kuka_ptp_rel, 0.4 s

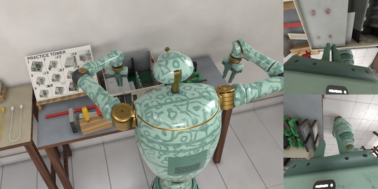R joints 71 92 -54 123 -111 117 64, 323 -388 1081, -6 20 -98, -94 -33 -1, 38. L joints 109 36 -112 89 128 -91 60, 528 208 1002, 0 -1 -100, -28 -96 1, 8. Torso joints 347. Base. Camera -829 280 2238, 70 -10 -70, -20 -98 -6

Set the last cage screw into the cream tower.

R: PTP_REL {A1 0.10, A2 0.07, A3 0.11, A4 0.06, A5 0.04, A6 0.17, A7 -0.06}
L: PTP_REL {A1 -3.44, A2 2.11, A3 -1.05, A4 -5.57, A5 -2.41, A6 2.89, A7 -8.36}
L: GRIP(0.0)
SET_torso({t1 -0.8})
